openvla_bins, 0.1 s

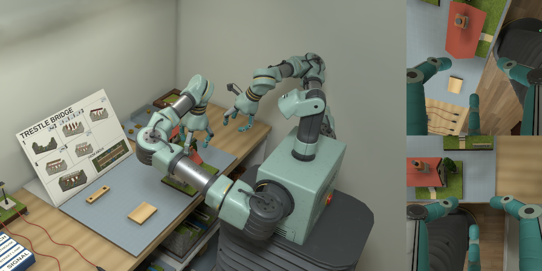R 119 -52 1655, -40 61 68, 84 -4 54, 56, tips 0 -36 146, 31 18 146, -31 18 146. L -41 34 1537, -13 79 60, 97 -2 24, 78, tips 0 47 147, 41 -23 147, -41 -23 146. Base. Camera 1134, 5 -82 -57

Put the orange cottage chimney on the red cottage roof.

done
